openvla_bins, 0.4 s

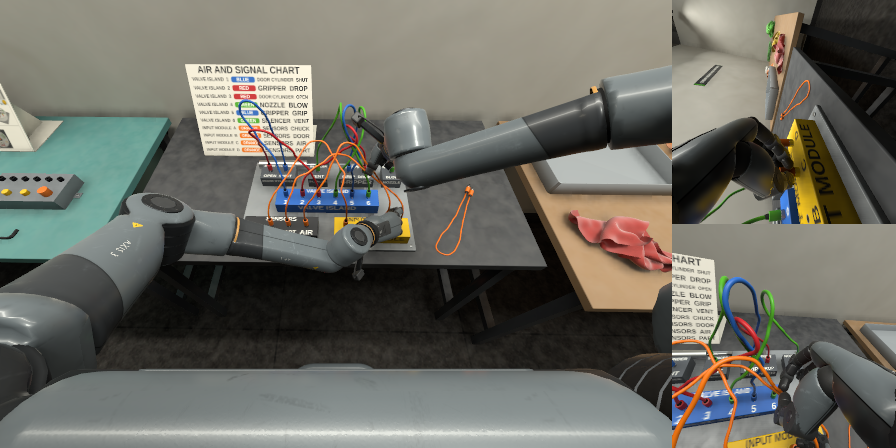R 88 -141 670, -38 46 80, 50 -63 60, 0, tips 17 35 108, 24 50 109, 6 45 64, -14 42 56. L 132 2 755, -1 -18 98, -97 23 3, 4, tips 15 -36 123, 24 -54 122, 6 -60 125, -16 -81 121. Base. Head 0 57. Camera 715, 0 -54 -84

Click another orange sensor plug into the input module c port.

128 128 128 128 128 128 0 128 128 128 128 128 128 128 128 128 128 128 128 127 128 127 131 139 125 0 128 128 128 128 128 128 128 128 128 128 128 128 128 128 128 128 128
